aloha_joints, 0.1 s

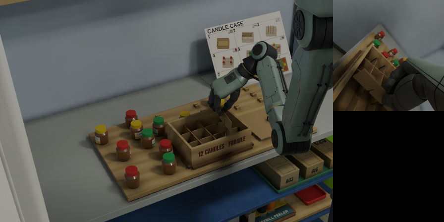R joints 37 10 107 43 -105 -90, 517 -160 973, 26 -8 -96, 43 90 4, 0, tips 19 47 148, 30 63 149, 7 64 149, -13 51 67. Torso joints 754. Base. Camera -394 895 1860, 64 -55 -54, -68 -74 -5
[0.652, 0.172, 1.865, 0.757, -1.833, -1.579, 0.00, 0.019, 0.047, 0.148, 0.030, 0.063, 0.149, 0.007, 0.064, 0.149, -0.013, 0.051, 0.067, 0.754, 0.000, 0.000, 0.000]

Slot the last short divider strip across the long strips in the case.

[0.660, 0.177, 1.821, 0.775, -1.831, -1.632, 0.01, 0.020, 0.062, 0.142, 0.028, 0.055, 0.146, 0.007, 0.056, 0.145, -0.013, 0.051, 0.068, 0.754, 0.000, 0.000, 0.000]
